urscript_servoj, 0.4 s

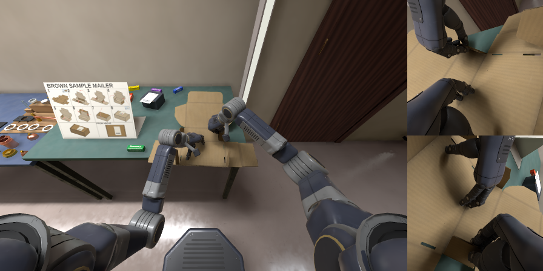R joints 21 60 -64 76 46 -76 -42, 599 -88 851, 33 -40 -86, 29 91 -31, 0, tips 13 41 124, 21 53 126, 3 53 125, -12 47 122, -28 49 109. L joints -16 23 2 91 13 -77 -23, 524 40 793, 4 0 -100, -79 61 -4, 96, tips 14 17 121, 21 -106 124, 5 -113 124, -12 -107 122, -28 -103 103. Torso joints 521. Base. Head 0 49. Camera 108 -1 1380, 66 0 -75, 0 -100 0
servoj([0.3690, 1.0509, -1.1206, 1.3204, 0.8034, -1.3180, -0.7245]) # right
rq_move(255) # right
set_thumb([0.013, 0.041, 0.124]) # right
set_index([0.021, 0.053, 0.126]) # right
set_middle([0.003, 0.053, 0.125]) # right
set_ring([-0.012, 0.047, 0.122]) # right
set_little([-0.028, 0.049, 0.109]) # right
servoj([-0.2752, 0.3965, 0.0420, 1.5850, 0.2327, -1.3437, -0.4069]) # left
rq_move(0) # left
set_thumb([0.014, 0.017, 0.121]) # left
set_index([0.021, -0.106, 0.124]) # left
set_middle([0.005, -0.113, 0.124]) # left
set_ring([-0.012, -0.107, 0.122]) # left
set_little([-0.028, -0.103, 0.103]) # left
set_torso([0.521])
set_base([0.000, 0.000, 0.0000])
set_head([-0.0006, 0.8499])

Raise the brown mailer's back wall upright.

servoj([0.4888, 0.8912, -1.1449, 1.5072, 0.6950, -1.2302, -0.5232]) # right
set_thumb([0.020, 0.078, 0.103]) # right
set_index([0.018, 0.030, 0.114]) # right
set_middle([0.005, 0.042, 0.119]) # right
servoj([-0.2729, 0.3785, 0.0459, 1.5478, 0.2375, -1.3030, -0.4178]) # left
rq_move(1) # left
set_thumb([0.017, -0.006, 0.127]) # left
set_middle([0.002, -0.103, 0.127]) # left
set_little([-0.028, -0.104, 0.103]) # left
set_base([0.000, 0.000, 0.0003])
set_head([-0.0028, 0.8494])
